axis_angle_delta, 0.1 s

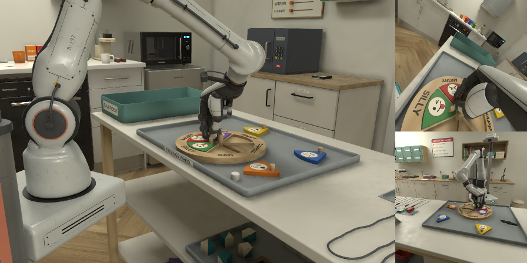R 466 -220 51, 1 8 -100, 65 76 7, 3, tips 23 52 176, 34 77 178, 9 77 178, -14 59 84, -30 58 76. Base. Camera -505 -677 366, 85 44 -28, 46 -89 1

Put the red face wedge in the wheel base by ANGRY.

position: 0.0 0.1 -0.2; rotation: -0.74 -0.64 0.18 0.3; gripper: 0.0; thumb: 0.0 0.1 0.0; index: -0.1 -0.2 -0.1; middle: 0.0 -0.1 -0.1; ring: 0.0 0.0 0.0; little: 0.1 0.0 0.0
base: 0.0 0.0 0.0
